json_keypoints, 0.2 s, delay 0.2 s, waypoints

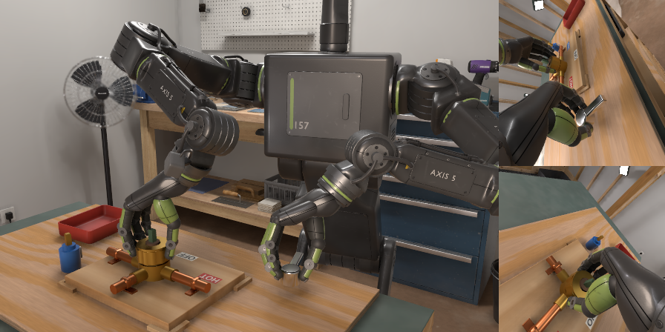R 519 -168 78, 0 1 -100, 16 -99 0, 48, tips 17 15 125, 21 76 125, 4 79 126, -12 71 122, -27 72 109. L 454 52 51, 33 3 -94, -10 100 0, 25, tips 16 -28 124, 21 -69 125, 4 -67 126, -12 -63 122, -28 -65 109. Base. Camera 1094 258 405, -89 -39 -26, -40 92 -1
{"right": {"points": [518.3, -168.2, 197.7, 513.2, -134.2, 77.9, 524.1, -200.9, 77.6], "thumb": [17.4, 15.0, 124.6], "index": [21.1, 76.3, 125.5], "middle": [4.1, 78.9, 125.6], "ring": [-12.3, 71.0, 121.6], "little": [-27.4, 72.0, 109.3]}, "left": {"points": [414.8, 48.3, 164.5, 452.2, 74.2, 51.3, 456.5, 29.8, 51.3], "thumb": [16.0, -28.1, 124.0], "index": [21.2, -68.6, 125.1], "middle": [4.4, -66.8, 125.7], "ring": [-12.4, -63.0, 121.8], "little": [-27.9, -64.8, 109.5]}, "base": [0.0, 0.0, 0.000]}

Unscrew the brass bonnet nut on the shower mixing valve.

{"right": {"points": [515.6, -166.7, 198.0, 495.6, -148.1, 78.1, 535.3, -183.6, 77.8], "thumb": [12.1, 50.8, 113.5], "index": [20.6, 56.2, 120.5], "middle": [4.9, 65.1, 121.6], "ring": [-12.2, 66.9, 120.6], "little": [-27.3, 72.8, 109.3]}, "left": {"points": [413.5, 48.6, 164.8, 452.6, 66.0, 51.8, 455.1, 37.2, 51.9], "thumb": [18.0, -46.1, 118.2], "index": [19.9, -55.8, 121.5], "middle": [4.6, -62.1, 124.0], "ring": [-12.4, -62.2, 121.7], "little": [-27.8, -64.7, 109.5]}, "base": [-0.2, -0.1, 0.000]}
